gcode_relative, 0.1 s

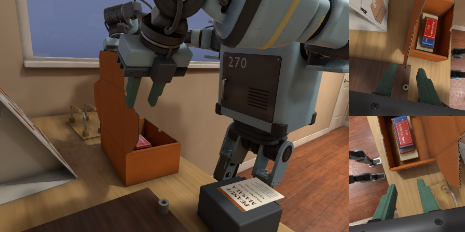R 501 -192 249, 1 34 -94, 100 -3 0, 36. L 604 182 249, -1 -51 -86, -100 2 0, 36. Base. Camera 779 557 346, -53 -79 -29, -84 54 7

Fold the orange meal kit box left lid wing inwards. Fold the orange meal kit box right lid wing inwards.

T1 G91 G1 X20.5 Y-6.6 Z-1.6 A2.0 B0.2 C0.0 S36.3
